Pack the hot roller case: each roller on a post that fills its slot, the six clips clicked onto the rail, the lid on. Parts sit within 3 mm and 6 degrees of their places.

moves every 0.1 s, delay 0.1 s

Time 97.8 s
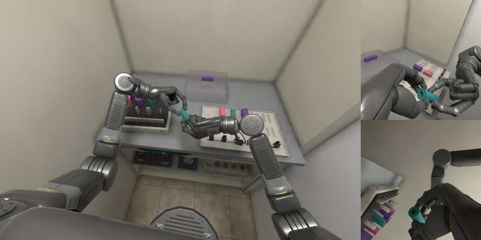C551 R506610338439522576425514435020t515527624i524562626m506561625r490543556l478542551e577621252 L499603345559563450428515433017t515468624i524437625m506436625r490460560l479460555e435614288 E509551

R502501497m500501500 L500498499r500499497l500499498
R504502494i500501500m500501500 L497495501
R508502492t500497500i500504500m500504500 L493491505
R511505488t500492500i500511500m500510500r500498503l500498504 L488486509r499499499l500499498
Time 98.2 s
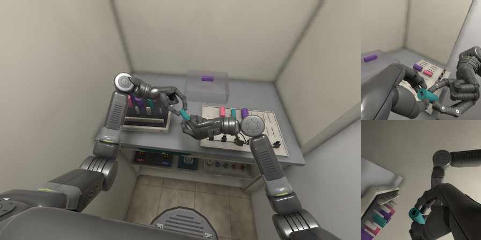C551 R507610337439522576425514435023t515525624i524564626m506563625r490543556l478542551e578621250 L499603346559563450428515433017t515468624i524437625m506436625r491459557l479459553e435613289 E509551

R516508487500501500500i500509500r500498506l500499503 L485483512500499501500
R526510494495506499500t500497500r500499504l501498506 L483488513502495505500
R536509503490511499500t500501500r500500502 L483495513503491510500r500498499
R543509510486515498500m500501500r500500502l500500503 L483501512504488514500
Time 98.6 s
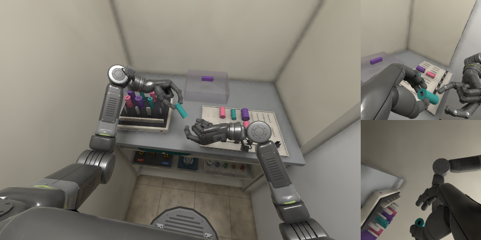C551 R515614334442525577422512438039t515519624i524573626m506572625r490541561l478540555e583621244 L493598351559566453429513430016t515468624i524437625m506436625r490458557l478458551e431610293 E509551

R545509511485516498500l500500502 L484501512505487515500
R545509511486516498500t500501500r500500502 L484502512505487515500
R544509511486516498500r500500502l501499502 L485502512505487515500
R543509512486516498500r500500502 L485502512505487515500
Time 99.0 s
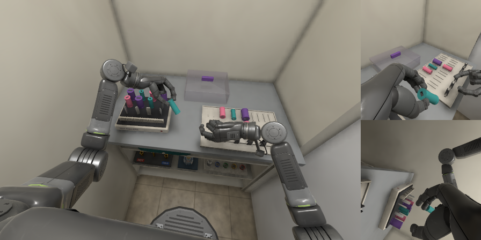C551 R532618339459541581412504453038t515520624i524573626m506573625r490541563l478539558e590619242 L487600356552579466440505420016t515468624i524437625m506436625r490457556l478458551e426608293 E509551

R543509512485516498500r500500502e511494502 L485502512505487515500
R544509512485516499500 L484503512505487515500
R544509512485516499500r500499501 L484503512504487515500
R544509513486516498500r500499501 L485502512504488515500
